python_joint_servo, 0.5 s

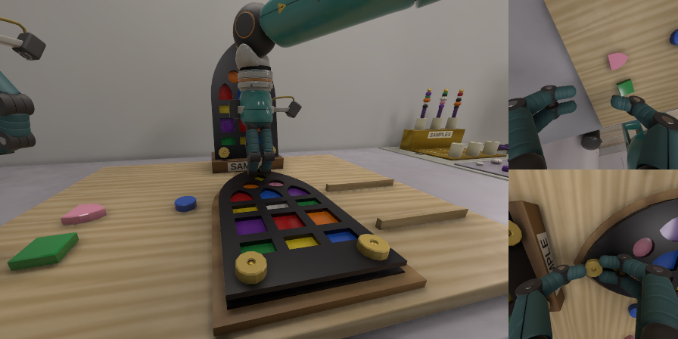R joints 116 29 -86 70 -81 81 50, 554 24 859, 0 0 -100, -97 -24 0, 15, tips 0 -17 129, 12 15 131, -12 15 131. L joints 132 99 -106 131 -76 79 -44, 376 299 934, 0 1 -100, -14 -99 0, 44, tips 0 31 129, 12 -30 130, -12 -30 131. Torso joints 409. Base. Camera 192 5 981, 95 5 -31, 6 -100 0
right.servo_j([2.021, 0.513, -1.509, 1.223, -1.422, 1.409, 0.881])
right.gripper.move(0.015)
right.move_thumb(0.000, -0.017, 0.129)
right.move_index(0.012, 0.015, 0.131)
right.move_middle(-0.012, 0.015, 0.131)
left.servo_j([2.312, 1.730, -1.844, 2.290, -1.327, 1.374, -0.759])
left.gripper.move(0.044)
left.move_thumb(0.000, 0.031, 0.129)
left.move_index(0.012, -0.030, 0.130)
left.move_middle(-0.012, -0.030, 0.131)
torso.move(0.409)
base.move(0.000, 0.000, 0.000)

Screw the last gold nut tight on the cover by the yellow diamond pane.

right.servo_j([2.024, 0.513, -1.515, 1.223, -1.417, 1.406, 1.082])
right.gripper.move(0.001)
right.move_thumb(0.000, 0.000, 0.118)
right.move_index(0.012, -0.001, 0.121)
right.move_middle(-0.012, -0.001, 0.122)
